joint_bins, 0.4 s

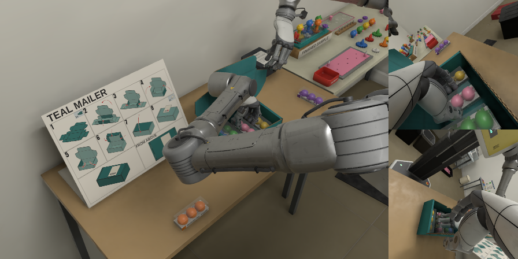R joints 67 47 -59 81 123 -85 -120, 645 -146 210, 18 38 -91, -90 43 0, 45, tips 14 20 134, 25 81 136, 7 82 135, -12 81 131. L joints 47 31 -61 95 71 -56 -27, 584 -1 41, 0 0 -100, -4 100 0, 39, tips 14 -23 134, 25 -77 135, 6 -78 135, -12 -77 132. Torso joints 805. Base. Camera -121 698 916, 61 -41 -68, -56 -83 0

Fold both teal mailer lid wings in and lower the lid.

128 128 128 129 128 128 128 110 128 128 128 128 128 128 128 128 128 128 128 128 137 137 136 149 133 115 144 105 128 129 128 128 126 128 129 128 128 128 125 128 128 128 128 128
